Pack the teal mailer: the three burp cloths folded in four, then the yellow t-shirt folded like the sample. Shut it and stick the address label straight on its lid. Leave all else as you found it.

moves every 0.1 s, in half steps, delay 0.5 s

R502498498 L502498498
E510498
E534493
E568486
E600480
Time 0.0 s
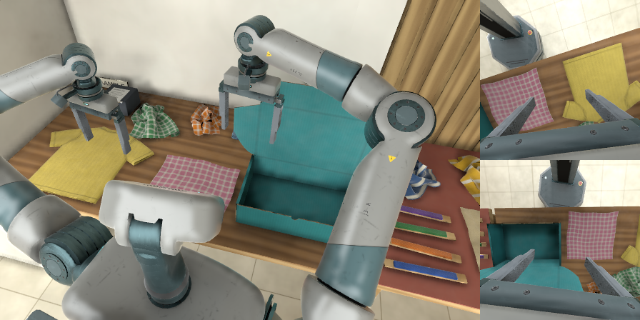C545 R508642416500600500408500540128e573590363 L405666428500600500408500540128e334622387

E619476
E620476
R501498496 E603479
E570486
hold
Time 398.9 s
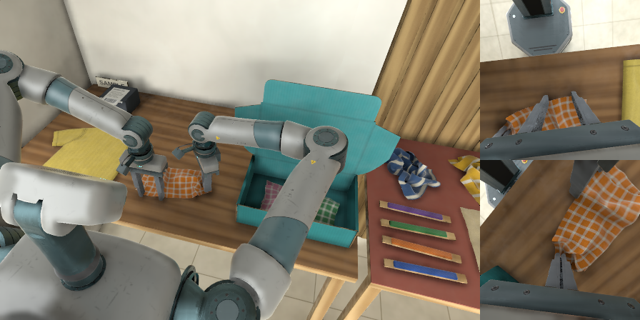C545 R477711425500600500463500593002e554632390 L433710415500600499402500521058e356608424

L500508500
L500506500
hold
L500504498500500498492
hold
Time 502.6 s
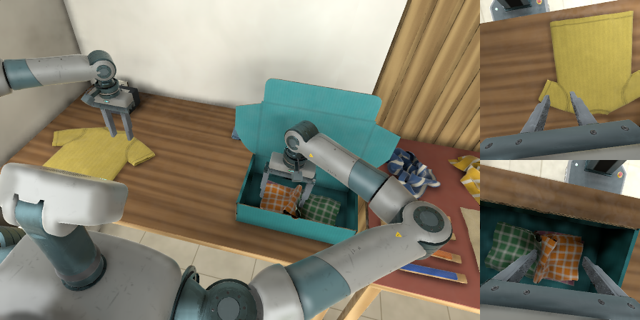C545 R537703409492600502403492524116e596643343 L402686461500600500403500525051e330613415

R498494499
R502474500499500496484
R504448499
R506426501499500494491
R508412500499500494500e492454508
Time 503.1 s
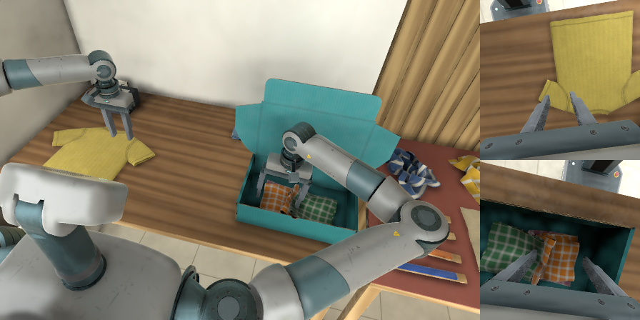C545 R535705410491600502403490524115e596644343 L402686461500600500403500525051e330613415

R512406497499500494483
R513410495498500492500
R515414492498500492483
R518416489498500490500
R520420489498500492500
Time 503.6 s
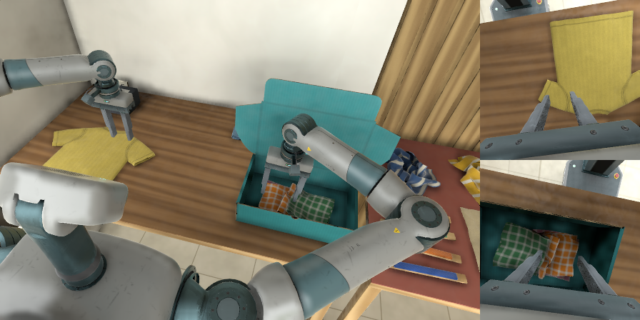C545 R536695410493600501403493524090e595639345 L402686461500600500403500525051e330613415

R514442490499500494500
hold
hold
hold
R500498498
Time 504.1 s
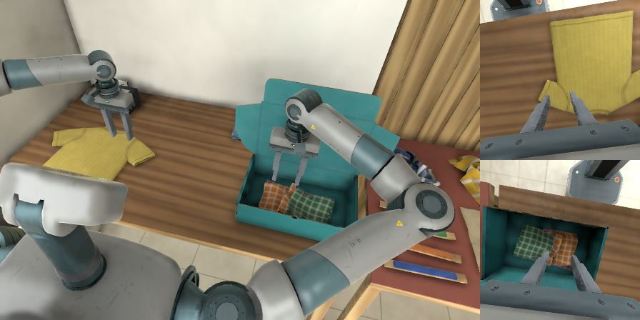C545 R539677409499600500403499524056e593630345 L402686461500600500403500525051e330613415

hold
R500512502499500494497
R504538507496500484500e487496524
R505562513494500475496e478492538
R506570515495500470500e470478544
R505570513494500468497e468480547
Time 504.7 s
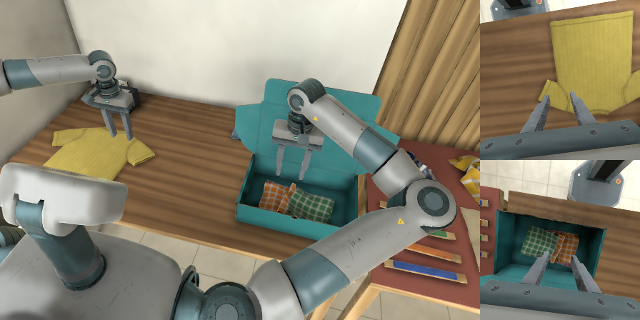C545 R540673408500600500403500524056e592628345 L402686461500600500403500525051e330613415

R504566507494500468500e465480550
R503564503496500474500e470492544
R502562501498500482500e479506534
R502562500498500490500
R501560498
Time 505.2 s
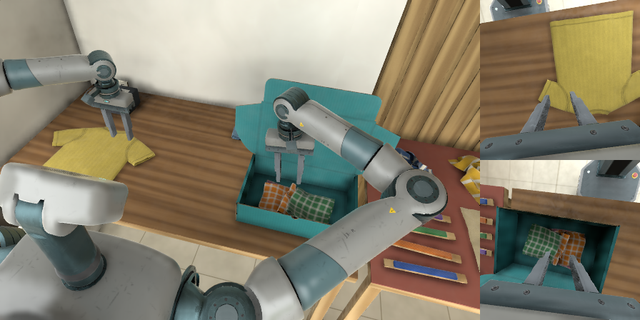C545 R541685411516599496404517524046e588626352 L402686462500600500403500525051e330613415

R501554498499500496497
R501542498501500496497
R501528498501500496493
R503512497
R505504497500500500492
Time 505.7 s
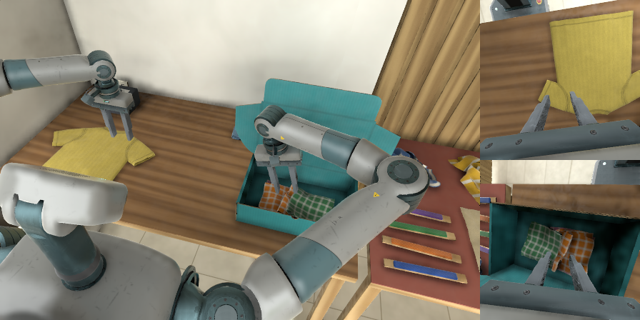C545 R542698412529596493407530523046e584627359 L402686461500600500403500525051e330613415

R507500496
R509498496500500502494
R509496496501500506500
R509496496502500510493
R509494496503500512500
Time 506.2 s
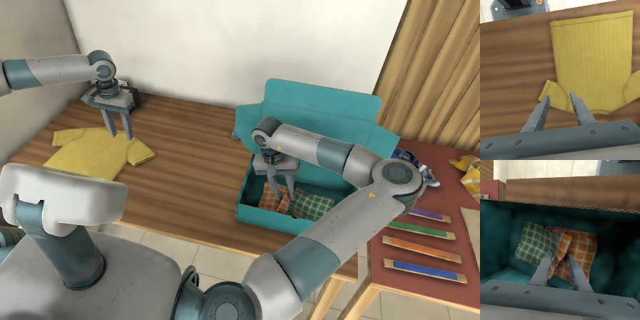C545 R543704412531595493408532523029e584630360 L402686461500600500403500525051e330613415

R507494496503500512493
R505494497503500512500
R505496497503500512495
R505496497503500512500
R503496497502500510500
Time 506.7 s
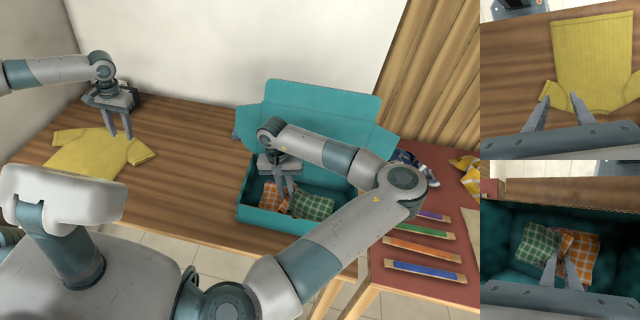C545 R545704411526596494407527523016e587631356 L402686461500600500403500525051e330613415

hold
hold
hold
hold
R496490499501500504500
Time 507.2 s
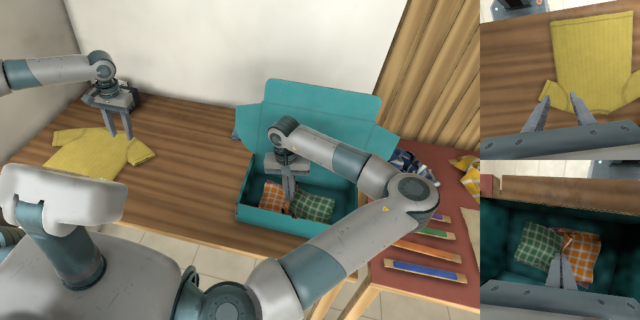C545 R546703411518598495405519524002e590632351 L402686461500600500403500525051e330613415

R492482500502500508500
R488472501505500511500
R486470501505500511500
R486468501503500514500
R486466501504500516500e505490486
R486464501504500517500
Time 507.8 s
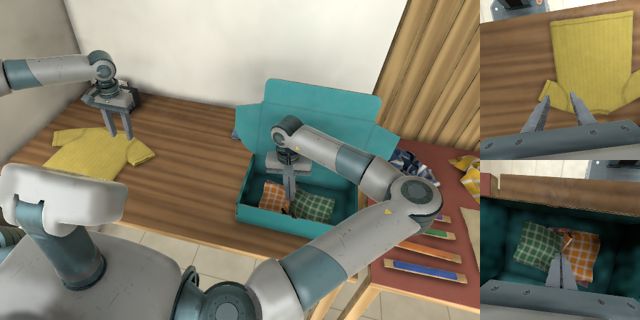C545 R545702411515599496404516524002e591632350 L402686461500600500403500525051e330613415

R486464501504500517500
R490472500
hold
hold
R498498499
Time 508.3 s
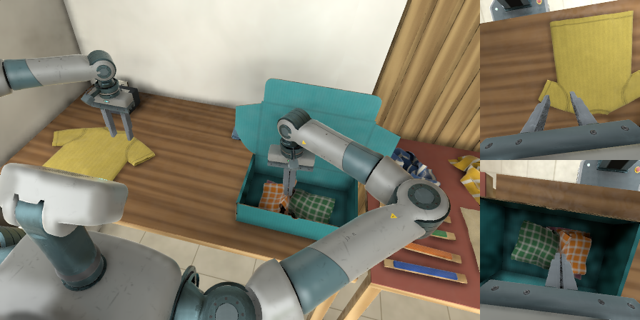C545 R542696412505600499403506524002e592631346 L402686461500600500403500525051e330613415

hold
hold
R515508492503500514500
R530516488507500527500
R540522486508500531500
R536522489509500529500
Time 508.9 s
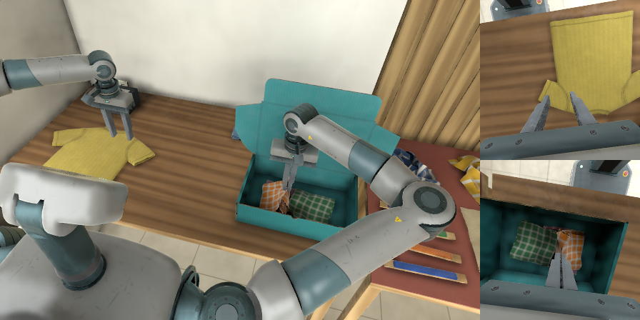C545 R541692412500600500403500524002e593630345 L402686461500600500403500525051e330613415

R527522491506500523500
R519522493505500521500
R516520496505500519500
R514520497506500517500
R513520495506500517500
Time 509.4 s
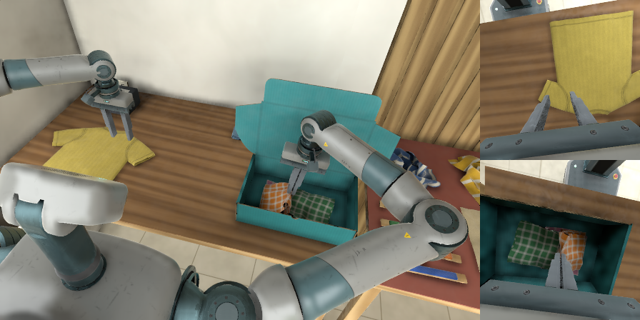C545 R546696410485599504404485524002e598636334 L402686461500600500403500525051e330613415

R509518496506500515500
R507512496503500512500
hold
hold
hold
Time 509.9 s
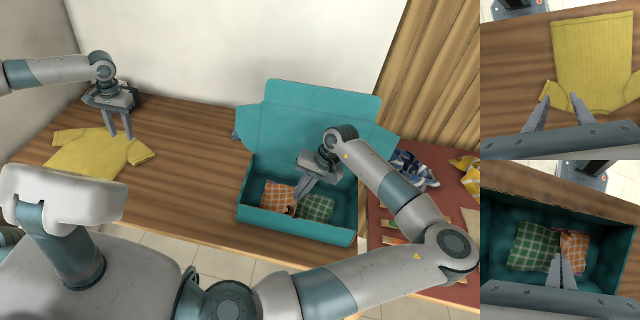C545 R550701410471596507407470523002e602642326 L402686461500600500403500525051e330613415

R500498498500500500510
R499496496500500498522
R503494495
R505490497
R513490495
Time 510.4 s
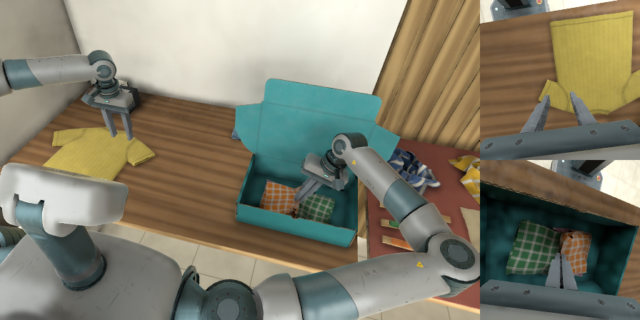C545 R551702409466594509409465522002e602644323 L402686461500600500403500525051e330613415

R521488493500500500506
R529488491
R529484491
R523474492498500492500
R515462494496500484506e494476518
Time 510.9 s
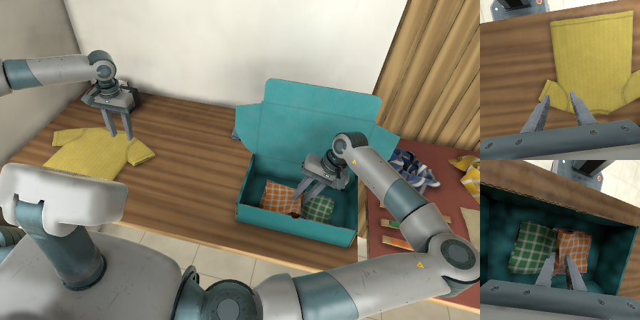C545 R552701409467594508409466522024e602644323 L402686461500600500403500525051e330613415

R507450494495500479500e492464525
R501442494494500477503
R495440495495500479500
R489442497495500479505
R477444499495500481500
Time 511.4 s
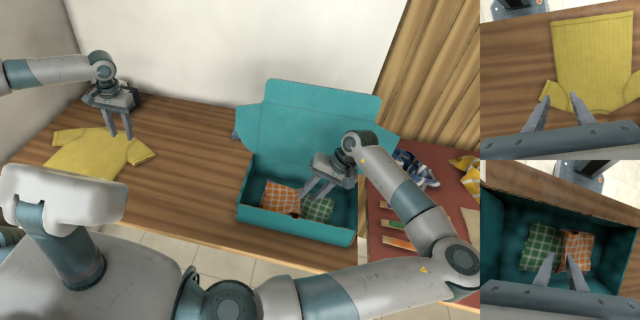C545 R558698408470595508408469523036e603642321 L402686461500600500403500525051e330613415

R467444500496500483504
R453444503496500483500
R444444506494500483504
R432444506496500483500e463444567
R430448507496500484500
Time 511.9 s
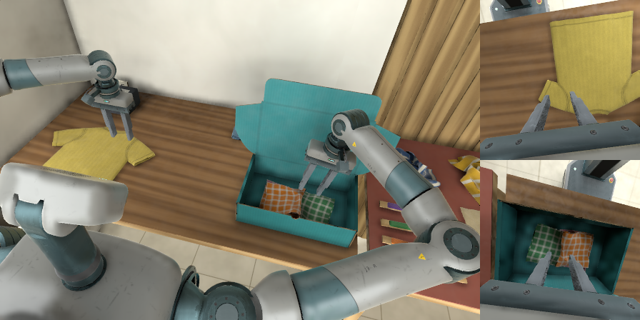C545 R557686407485599504404485524044e600634328 L402686461500600500403500525051e330613415

R447462503497500488500
R471478501
hold
hold
hold
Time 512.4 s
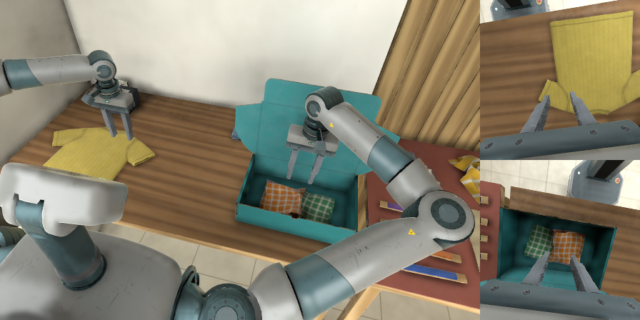C545 R545675408498600501403498524052e594624339 L402687461500600500403500525051e330613415

hold
B498503500
B494513500
B487528499
B480541499
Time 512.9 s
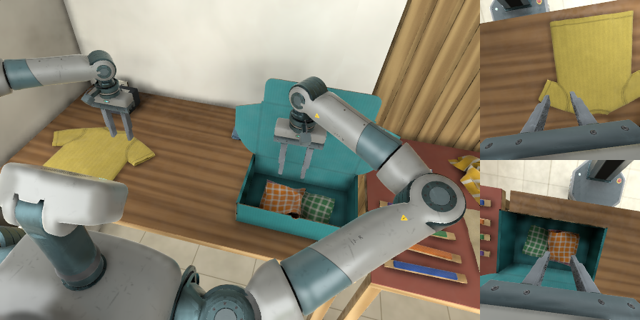C545 R542672409500600500403500524052e592622343 L402686461500600500403500525051e330613415

B476549499
B474552500
B476551500
B479544499
B484533499
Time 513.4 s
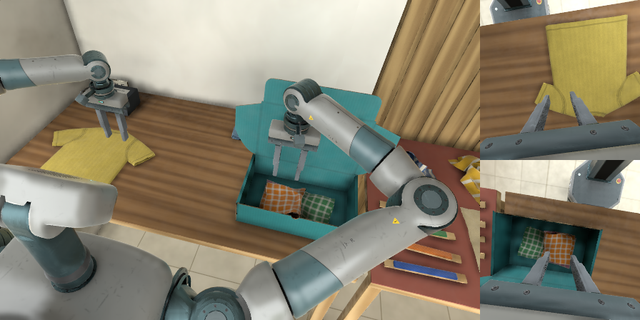C545 R532673406500600500403500524052e581622340 L392686459500600500403500525051e319613413

B491518500
hold
hold
hold
hold
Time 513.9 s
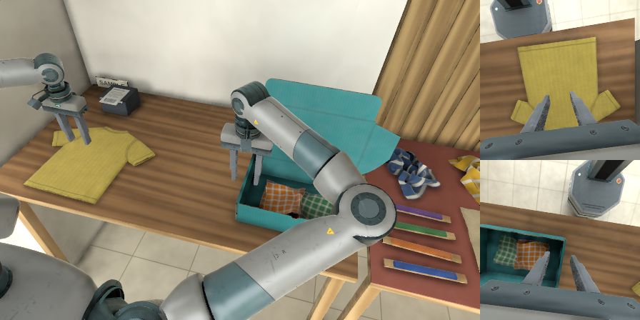C545 R504672401501600500403501524052e555622334 L365687454501600500403501525051e293613408

hold
hold
hold
hold
R461500501 L518498508500504500500
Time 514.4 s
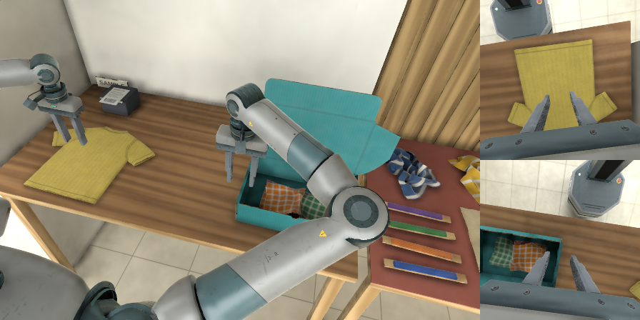C545 R504673401500600500403500524052e554622334 L365687454500600500403500525051e292613408

R422498503 L536498514500510500500
R390500507 L550500520500514500500
R383502509500500500497e452476572 L553504524500514500497
R383504509e448472571 L555504523500514500500
R384506506 L555502521502514500500
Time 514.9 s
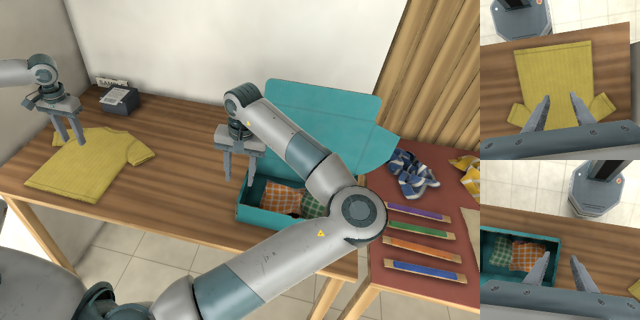C545 R502672400500600500403500525052e553622335 L364686454500600500403500525051e292613408

R386506506 L554502518502514500500
R386508508 L552504518502514500500
R386510508500498502500e435484570 L551506516500514500500
R389512509 L551506514500514500500
R389512509 L550506510500514500497
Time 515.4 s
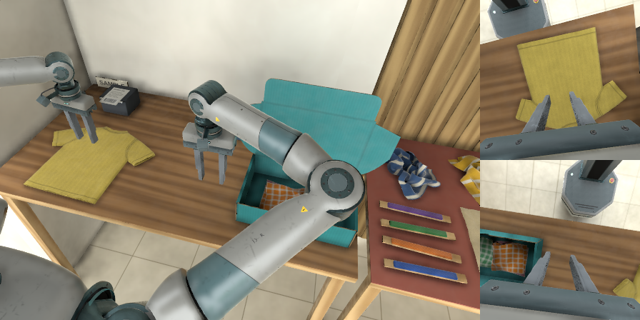C545 R479673402501600500403501525049e543616349 L375687459500600499406500535048e304614413

R391512509 L551504508502514500500e551504516
R391514509 L549506506502516500500e549504515
R391516509500502502497 L549508504502516500500e548504513
R393518508 L547508505500516500500
R393522510 L546510503500516500500
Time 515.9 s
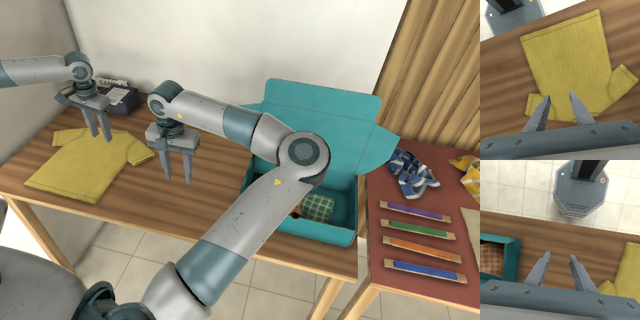C545 R455676405501600500403501524049e529612364 L386689462500600499410500544045e314615418

R395526510e412502553 L546510503500518500500
R395530510500502502500 L546512503502518500500
R395534510 L546514501502518500500
R395536510 L546514501502516500500
R397540509502502500500 L545516499500516500500
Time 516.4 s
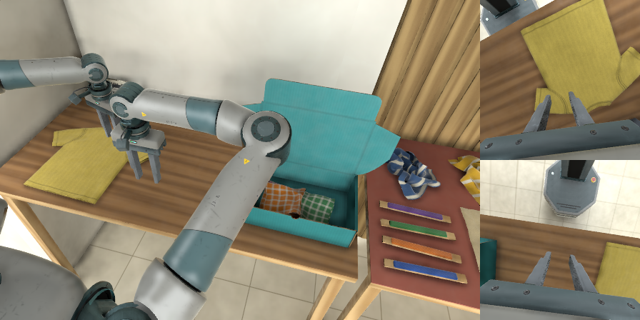C545 R433679407500600500403500525046e512611377 L397691464500600500416500554045e324616420

R400542511502502500497 L545516499500516500500
R400544511e405522534 L545518497500518500500
R400546511500502502500 L543518498500518500500
R400548511 L542520494500518500500
R407546509 L539520492502516500500e536514505
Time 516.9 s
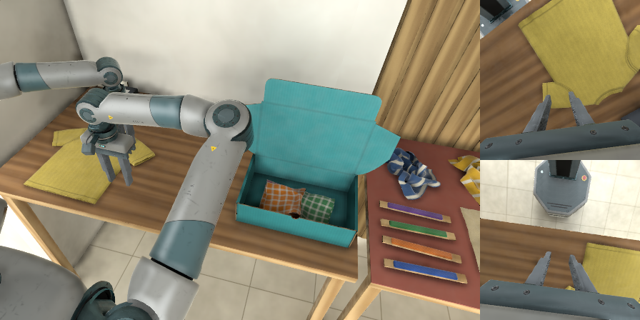C545 R410687410500600499403500526046e492613387 L406694465500600500424500564045e332618423

R435532506 L528514495e528508503
R466516502 L516506496
L505500497500502500500
hold
hold
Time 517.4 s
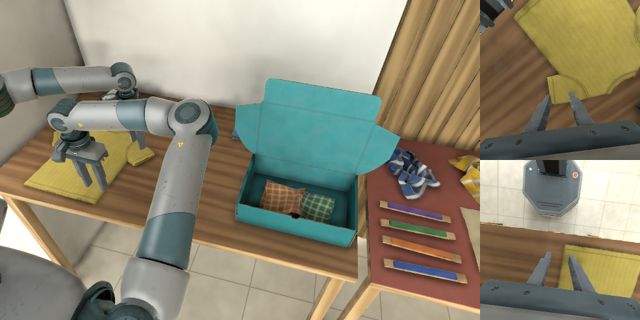C545 R389697412500600499404501527043e471619393 L415698464499600500432500574045e341622424

hold
R501498498
hold
R505498497 L500498498
hold
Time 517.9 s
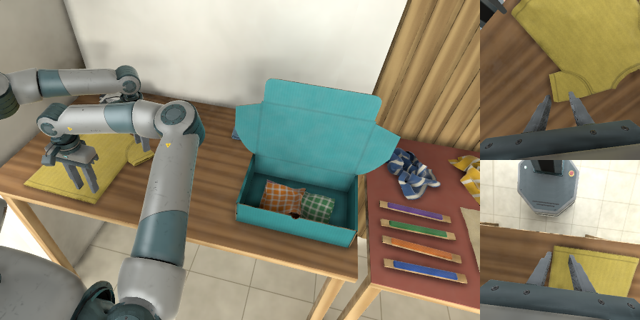C545 R385699413500600500404500527043e467620394 L417699464500600500434500575045e342622424

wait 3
R495522497 L500520498
R491544496502502500500 L498540499
R491558496 L498556499500498498500
R495554497 L498552499
R499534496 L500534498
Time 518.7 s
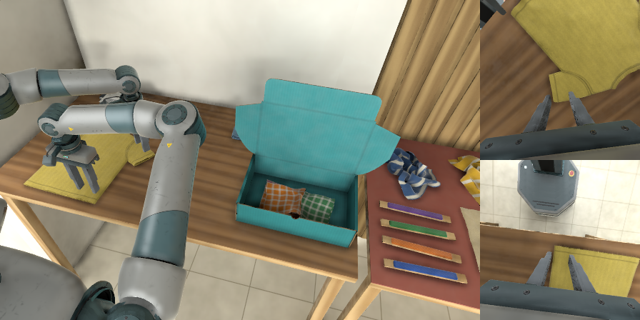C545 R385699413500600500404500527043e468620394 L417699464500600500434500575045e342622424

L501514498502500500500
L501502498
R501500498
hold
hold
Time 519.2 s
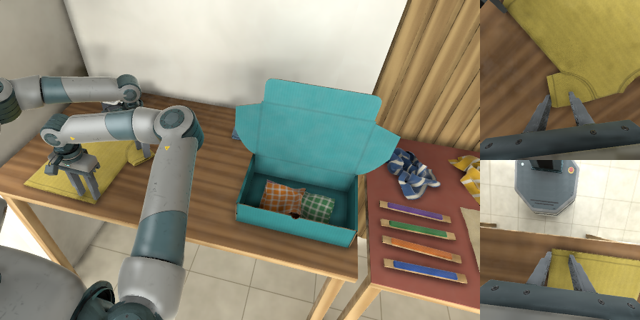C545 R384709413500600500404500528043e466626396 L416709464500600500434501575045e341627426

hold
L501498498
R500502498 L501504498
R500508498 L501510498
R500514498 L501516498
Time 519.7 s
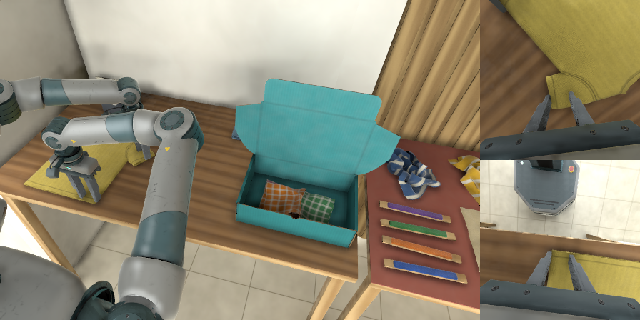C545 R384709413500600500404500528043e466626396 L416709464501600500434500575045e341628426

R501516498 L501518498
R501514498 L501516498500500500497
R502514500500500500494 L501514498500500500492
R498510500 L498510500
R496508501500500498490 L495508503499500502492
R494506501 L493508506
R492506502500500498490 L492508508500500502493
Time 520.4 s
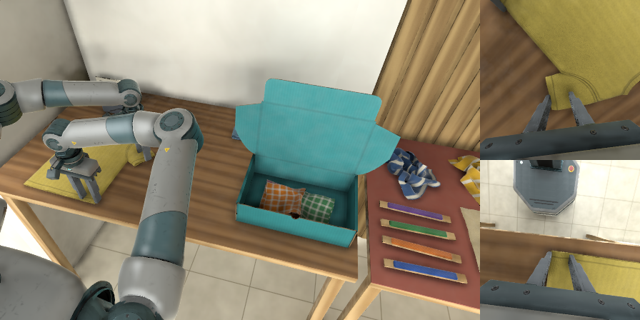C545 R384711412500600501404500528043e466627396 L416711464501600501434500575044e341629426

R490506502 L492508508
R490506502500500498494 L490508509500500500492
R490506502 L490508509
R490506500500500500492 L490506509500500500492
R486506501500500500492 L488506509500500502493
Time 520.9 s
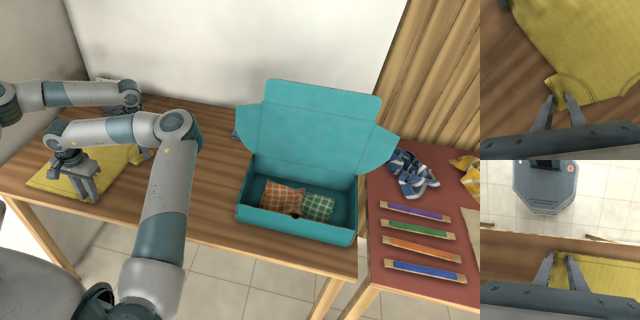C545 R383711413499600501404499528022e465628396 L416711465500600500434500575022e341629426

R484506502 L488506511500500502495
L490506509
R492504500
hold
hold
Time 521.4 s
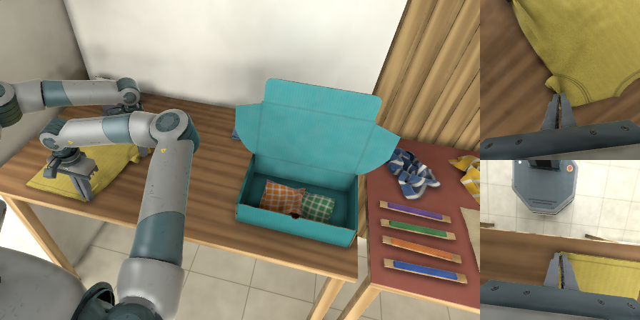C545 R381711413500600500404500528006e462628396 L414711467501600500434501575006e340630426

hold
hold
hold
R500500498500500500507
R500500498500500500495
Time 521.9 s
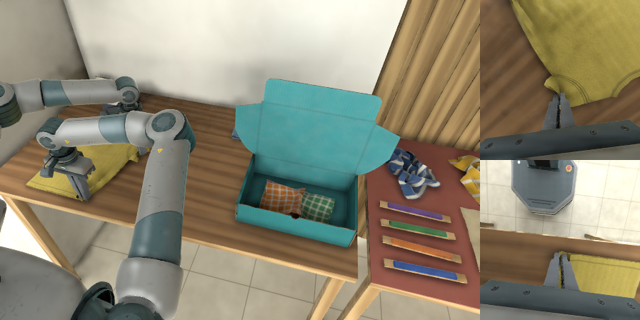C545 R379711414500600500404500528006e460628397 L413711468500600500434500575004e340630426

hold
hold
L498508499
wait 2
R515496494500498500500 L511500495
R531492490 L527492491
R544492487498498500500 L542492487
R552494487498498500500 L550492486
R554496485 L554496485
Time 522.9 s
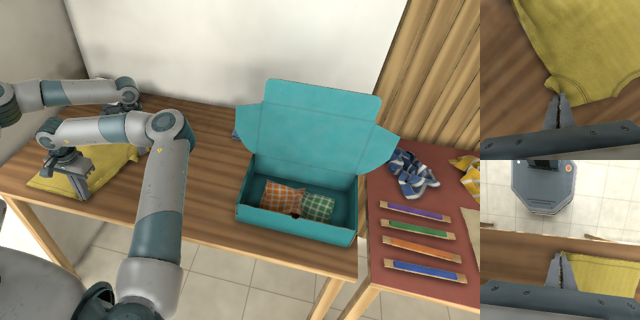C545 R379711414500600500404500528003e460628397 L413711468500600500434500575004e340630426

R554498485500498498500 L554498485502498500500
R556498484 L556498484
R558498484 L556498484e555502497
R562498483500498500500 L560498483500498500500
R563498480 L559498481
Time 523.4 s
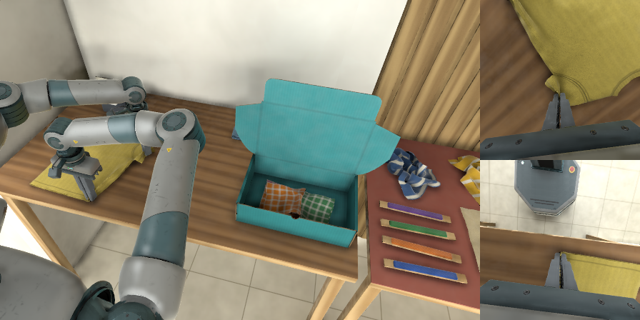C545 R387710412499600500404500526003e469627396 L421710466500600500434500575004e346630426

R565498480 L563498480
R567498479 L563498480500498500500
R569498479500498498500e563494480 L565498480
R571500478 L567500479
R573500478 L571500478e572510482
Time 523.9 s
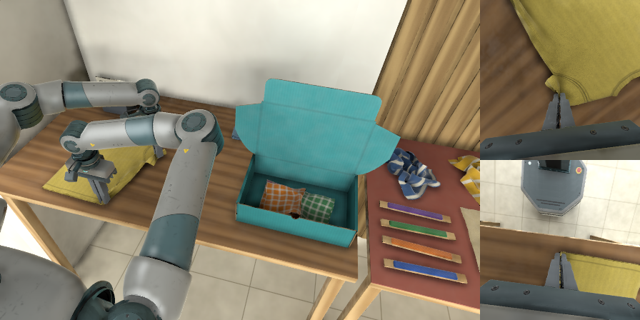C545 R400710409500600500403500525003e481626394 L434710463500600500433500574004e357630425

R577498477 L573500478502498500500e576512481
R581498476500498500500 L575500477e577510477
R577498477 L572500476e577516477
R555500482 L551498483e557514482
L526498489e533510490
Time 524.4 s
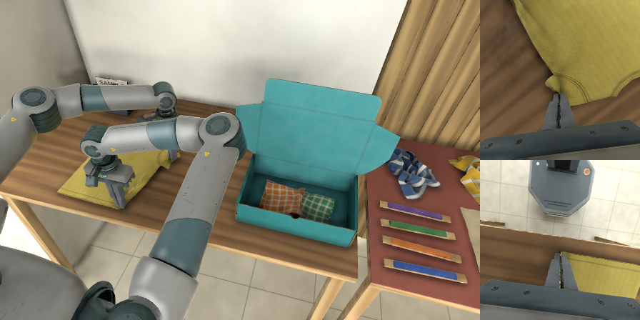C545 R414710405500600500403500524003e495625389 L446710459500600500432500574004e370632423

hold
hold
R498498499
hold
hold
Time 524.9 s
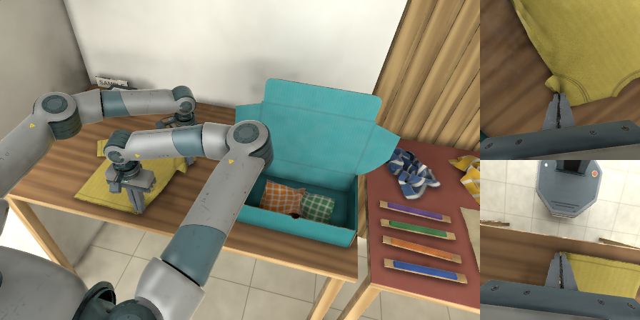C545 R427710401499600501403499524003e508625384 L459710456499600501432499573004e383633419

hold
R496498501
hold
hold
hold
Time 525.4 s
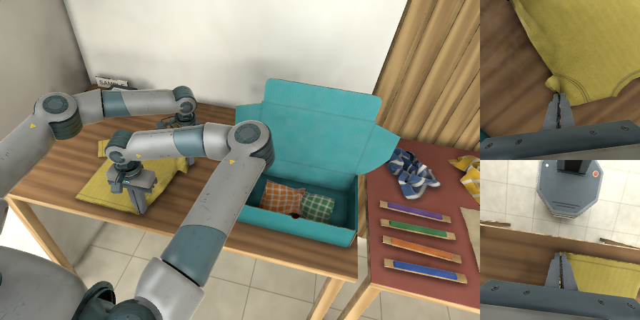C545 R427710401500600500403500524003e508625384 L459710456500600501432499573004e383633419

hold
R498494499499500496500 L494480500497492497500
R494488500499500494500 L488460503497484495500
R492484500498500492500 L481446505496480493500
R488482501498500492500 L475444506496478493500
R490484500498500492500 L471450507496478493500
R488486501498500492500 L467454508496476491500
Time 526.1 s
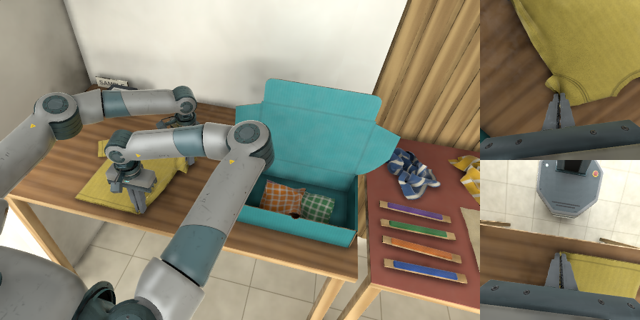C545 R427710401500600500403500524003e508625384 L459710456500600501432499573004e382633419

R488488503497502488500 L461460510495470489500e443478512
R486488501496500484500 L457464511494464485500e429478513
R484488502495500481500 L450466513494458483500
R483490504495500481500 L444470514493456481500
R483492504495500481500 L440476515493456481500
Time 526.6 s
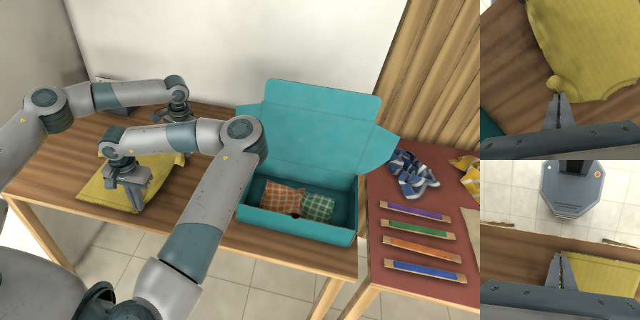C545 R426707402505600499403505523003e502622385 L455700457505600498422505562003e374628421

R483494504495500481500 L440482515493458479500
R482496502495500481500 L442492514495458479500
R482498502495500481500 L442502514494458477500
R484502502497500480500 L444512514496456476500e395514501
R486504501497500480500 L444520516496456476500e398516496
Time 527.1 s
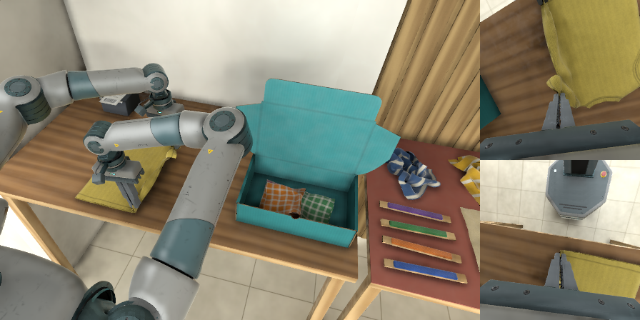C545 R423705403516599495404517524003e491618389 L445693460517599498409516539003e356623424

R488504501497500480500 L450524513496458476500
R488504501495500481500 L455526511496458476500
R490506502496500483500 L461530510497464478500
R492508502497500486500 L467532508499472480500
R494508501497500488500 L473534507501476481500
